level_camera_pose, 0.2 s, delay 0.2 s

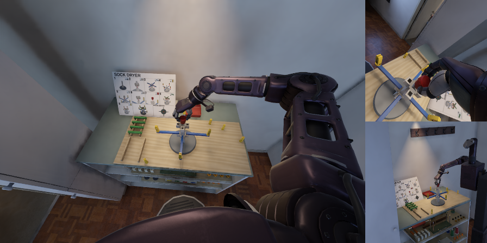R 1 454 353, -1 100 -1, -100 -1 -10, 25, tips 12 20 104, 20 57 105, 4 59 105, -8 36 47, -18 35 43. Base. Camera 708, 0 80 60, 100 0 0
R500613338499600499400499490025t500500500i500500500m500500500r500500500l500500500 B500500500

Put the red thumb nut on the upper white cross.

R500616339499600499400499490010t500518495i499491498m500491497r500499501
